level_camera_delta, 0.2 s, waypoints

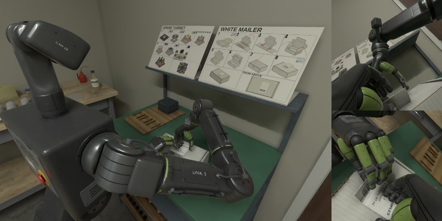R 83 521 593, 15 97 -18, -80 23 56, 43, tips 15 18 125, 21 77 125, 4 75 125, -12 76 122, -28 78 109. L 27 509 560, 76 50 42, -43 87 -26, 18, tips 15 -28 125, 22 -61 125, 4 -61 125, -12 -61 121, -27 -64 109. Base. Camera 1501, -1 48 88, 100 1 0

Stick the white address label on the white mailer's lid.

R501507499498500499507t500501500i501510501m499505502r500500500l500500500 L496499496500500500485t499494499i499500501m500500500r500500500l500500500 B500500500
